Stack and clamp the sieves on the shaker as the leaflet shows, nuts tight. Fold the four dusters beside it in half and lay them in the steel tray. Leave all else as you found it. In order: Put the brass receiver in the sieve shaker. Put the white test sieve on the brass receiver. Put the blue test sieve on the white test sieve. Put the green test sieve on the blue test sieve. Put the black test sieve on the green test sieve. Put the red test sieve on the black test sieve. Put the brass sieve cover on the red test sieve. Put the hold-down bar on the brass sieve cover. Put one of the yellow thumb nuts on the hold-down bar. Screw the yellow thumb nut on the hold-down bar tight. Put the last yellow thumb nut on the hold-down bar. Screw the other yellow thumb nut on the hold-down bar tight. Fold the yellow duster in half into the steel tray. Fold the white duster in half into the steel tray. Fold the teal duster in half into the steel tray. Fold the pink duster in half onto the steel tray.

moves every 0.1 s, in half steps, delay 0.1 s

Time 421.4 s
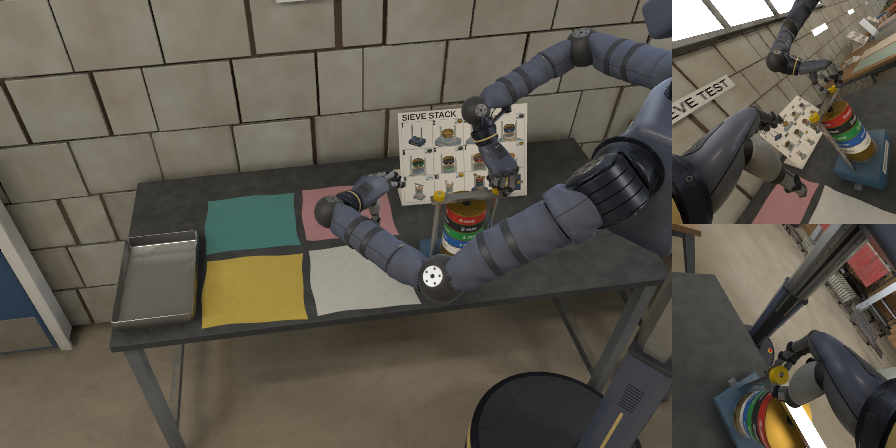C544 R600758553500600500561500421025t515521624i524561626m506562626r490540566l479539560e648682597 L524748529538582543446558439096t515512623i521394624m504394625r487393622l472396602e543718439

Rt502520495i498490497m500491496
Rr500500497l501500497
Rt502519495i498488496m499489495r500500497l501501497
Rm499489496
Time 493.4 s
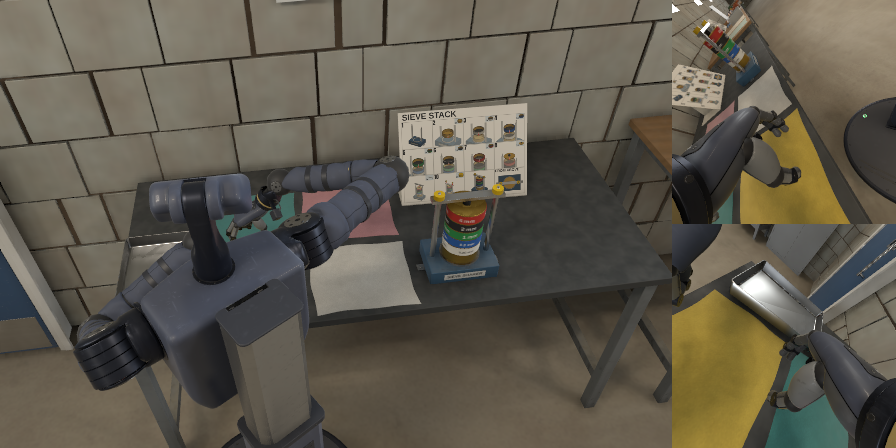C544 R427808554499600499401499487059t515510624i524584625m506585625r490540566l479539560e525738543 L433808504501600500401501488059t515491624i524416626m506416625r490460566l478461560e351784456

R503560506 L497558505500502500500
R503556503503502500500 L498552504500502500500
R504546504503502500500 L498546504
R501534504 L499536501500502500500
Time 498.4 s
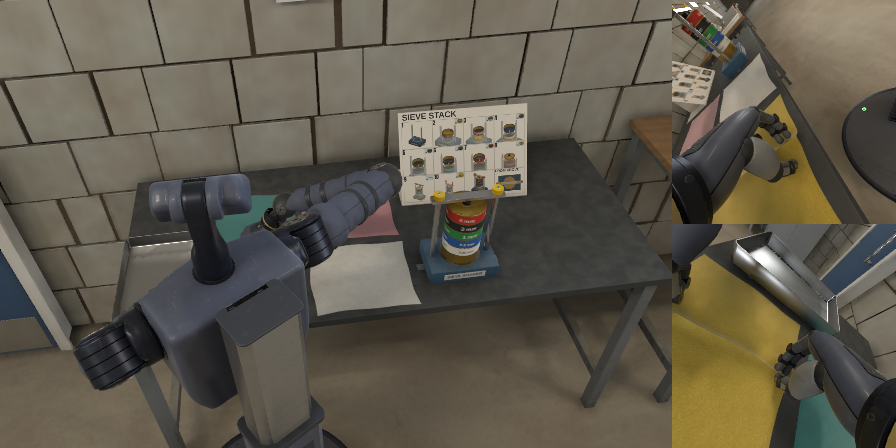C544 R428826556498600500400498490000t516538622i523553624m506552623r490542557l479540552e522744545 L433826506502600501401502490030t515477625i524431625m506433625r490460566l479461560e353790451

Rt501516494i498491497m499492497r500501499l500501499 Lt500495500i500505500m500505500
Lt500494500i500505500m500505500
Lt500493500i500505500m500505500
Rt502518493i498490496m500492496 Lt500492499i500505500m500505500
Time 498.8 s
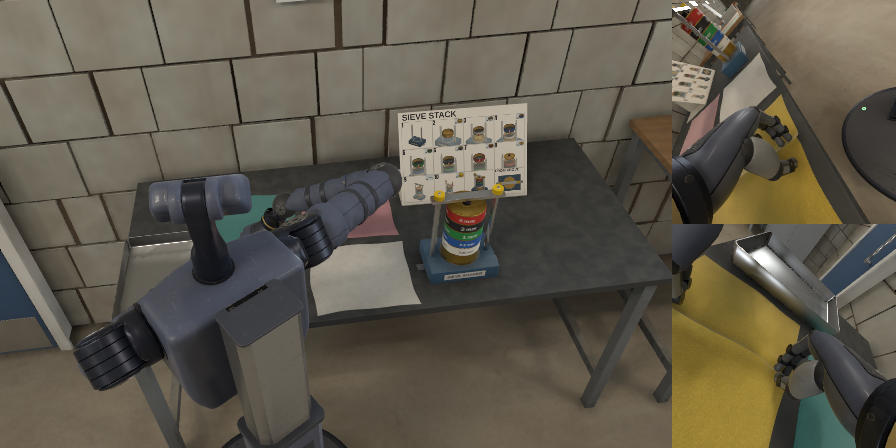C544 R428826556498600500400498490000t516538622i523552625m506551623r490543556l478541551e522744545 L433826506502600501401502490023t515476625i524437625m506438625r490460566l479461560e353790451

L503506500t500496499i500505500m500505500
Li500506500m500505500
Rm499492496 Li500506500m500505500
Li500506500m500505500
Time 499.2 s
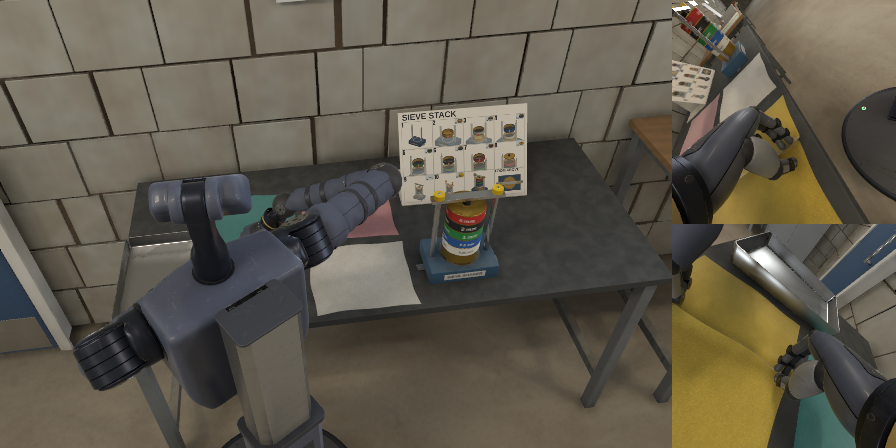C544 R428826556498600500400498490000t516538623i522552625m507551623r490543556l478541551e522744545 L433826506502600501401502490017t515476625i524443626m506444626r490460566l479461560e353790451

Li500507500m500506500
Li500507499m500506499
Li500507498m500506499
Lt500488498i499505498m500503498r500500499l500500499
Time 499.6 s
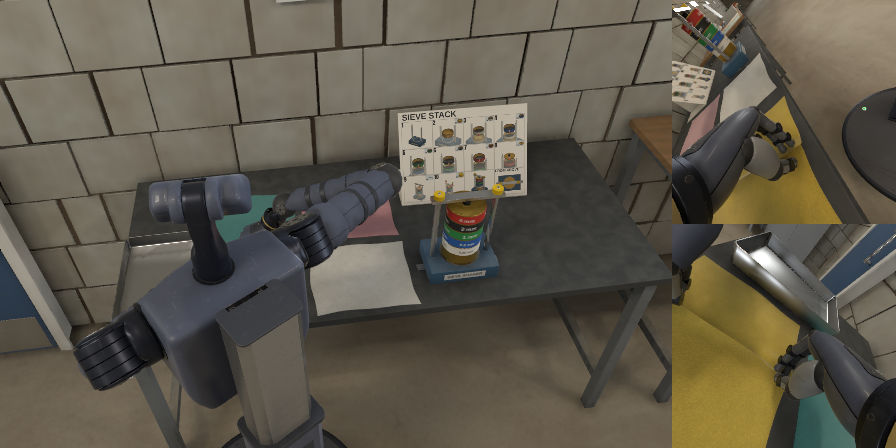C544 R428826556498600500400498490000t516538623i522552625m506551623r490543556l478541551e522744545 L433826506502600501401502490010t515475625i524450626m506451625r490460566l479461560e353790451

Lt501479495i497506497m500505496r500500497l500500497
Lt502471491i497508496m499508494
Li497508497r500500497l501500497
Lm499508496r500500497l501499498
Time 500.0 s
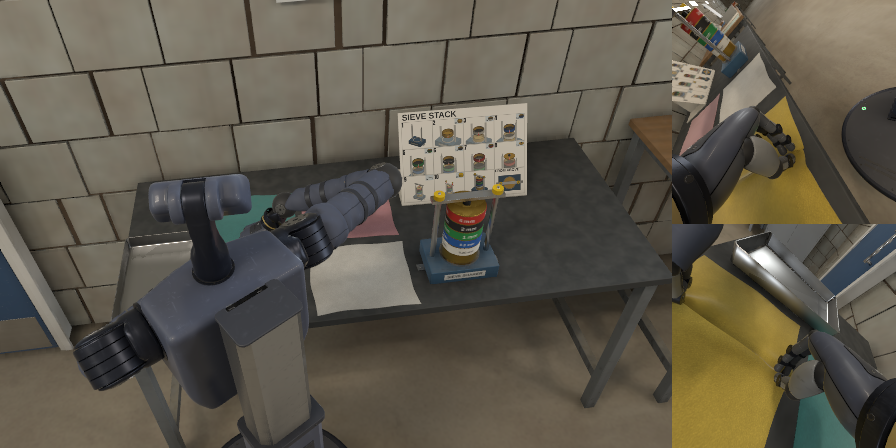C544 R428826556498600500400498490000t516538623i522552625m506551623r490543556l478541551e522744545 L433826506502600501401502490000t515468624i523454624m506453624r490460563l479461557e353790451

Ll501499498
Lt503477492i498508496m499509496r500500497l500500498
Lt502476492m498510496r500500497l500500498
Ll500500498
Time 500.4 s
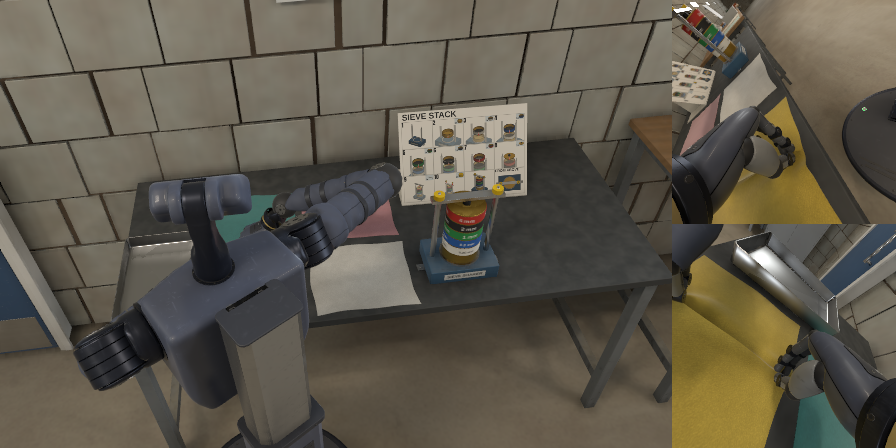C544 R428826556498600500400498490000t516538623i522552625m506551623r490543556l478541551e522744545 L433826506502600501401502490000t515468624i522456624m507454624r491460561l479460555e353790451

R501502501 L500502500r500499497l500499498
R501498501 L500498500l500499498
R501492501 L501494501m501508495
R501488501 L500488500t502476491r499499499l500499499
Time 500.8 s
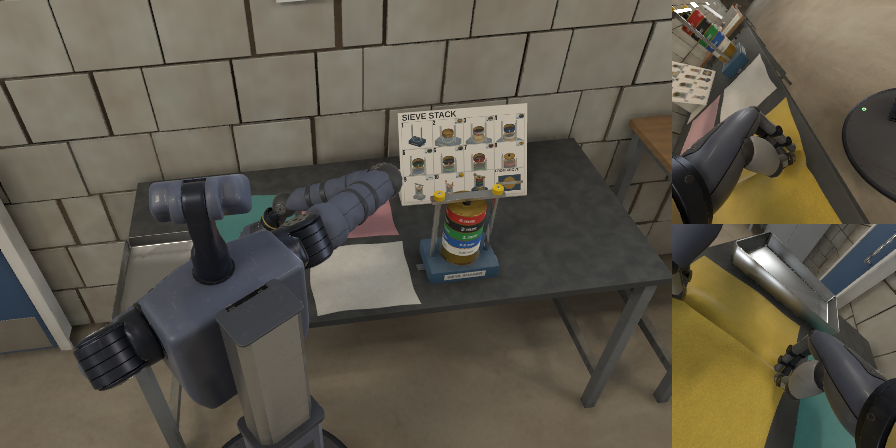C544 R428825556498600500400498490000t516538623i523553625m506550623r490543556l478541551e522743544 L433826506502600500401502490000t515467624i523455624m504455624r491459557l479459552e353790451

R500482500i498489496 L501482499m501509495
R500480500 L500482500r499498499
R500482500m499492497 L500482500
R500484500t502519493 L501482499
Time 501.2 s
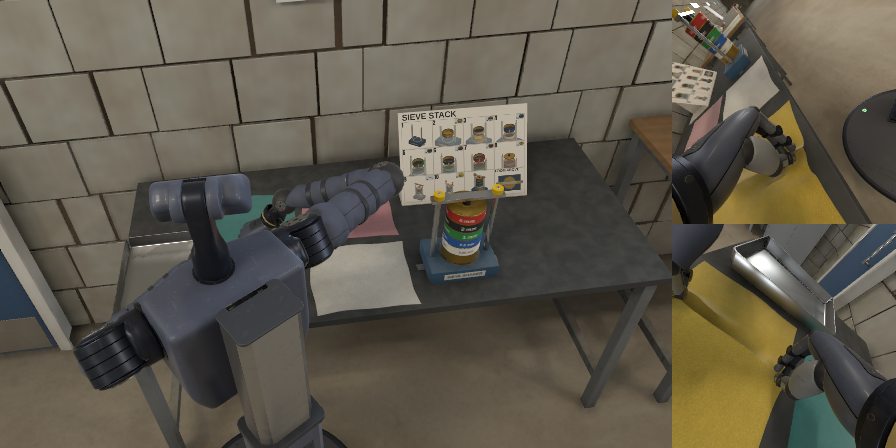C544 R428822556498600500400498490000t516537623i522552625m506550623r490543556l478541551e524742544 L433822506502600500401502490000t516467624i523455624m505455624r490458556l478458551e352789452

R500484500 L501484499
R500486500t502520493i498489496m499492496 L499488499
R499492501t502521492i498488495m499491495 L499492499
R499496501 L500496500
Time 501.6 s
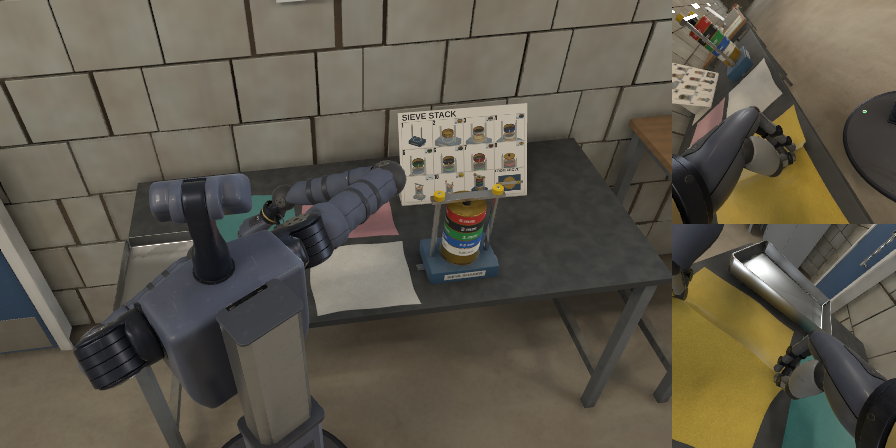C544 R428819556498600500400498490000t516537624i522552626m506549624r490543556l478541551e524741544 L433819506502600500401502490000t516467624i523455624m505456624r490458556l478458551e352788453

hold
hold
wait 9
R500498500 L500498500
R500494500 L500492500
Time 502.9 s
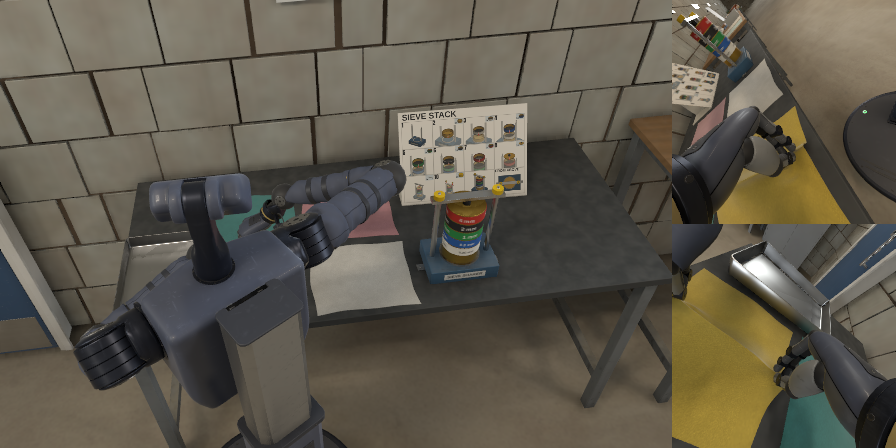C544 R428818556498600500400498490000t516537624i523552625m506549624r490543556l478541551e524741544 L433819506503600500401503490000t516467624i523455624m505456624r490458556l478458551e352788453

R500488500 L499488499
R500484500 L500484497
R500480500 L500480500
R500478500 L500478500
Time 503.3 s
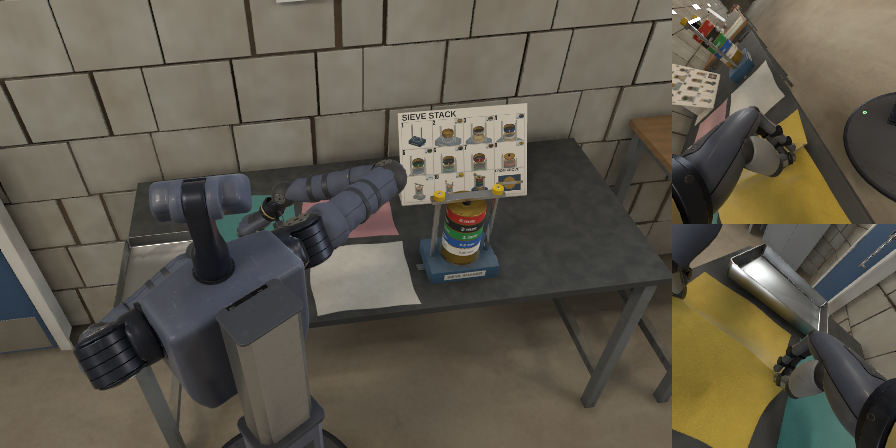C544 R428815556498600500400498490000t516537624i523552625m506549624r490543556l478541551e525740543 L433815506503600500401503490000t516467624i523455624m505456624r490458556l478458551e351786454

R499478499 L500478500
R499478499 L500478500
R500480500 L499480499
R500484500 L500484497
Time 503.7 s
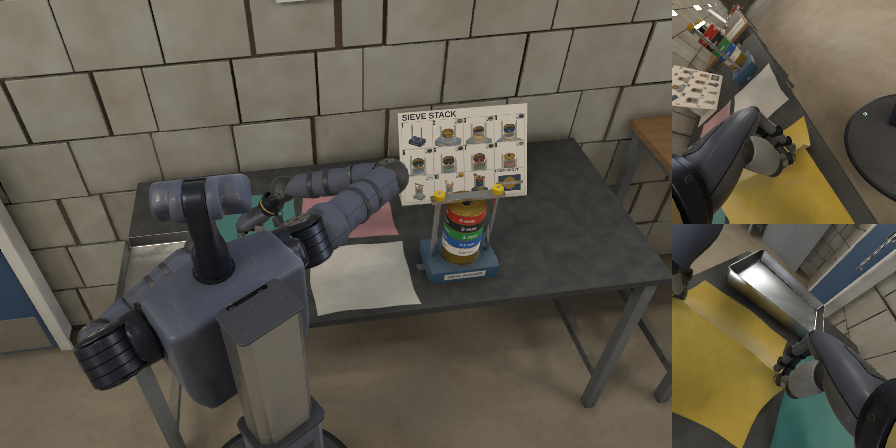C544 R428810556498600500400498490000t516537624i523552625m506549624r490543556l478541551e526739543 L433810506503600501401503490000t516467624i523455624m505456624r490458556l478458551e351785456

R500488500 L501488499
R500492500 L500492500
R500496500
R500498500
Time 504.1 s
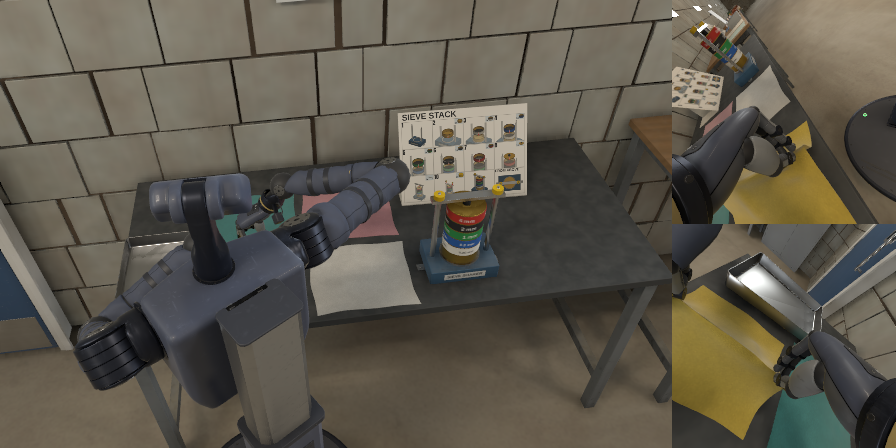C544 R428808556498600500400498490000t516537624i523552625m506549624r490543556l478541551e526738542 L433809506503600500401503490000t516467624i523455624m505456624r490458556l478458551e351784456

hold
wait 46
R500492500 L500492500
R500482500 L500482500
R500474500 L500474500
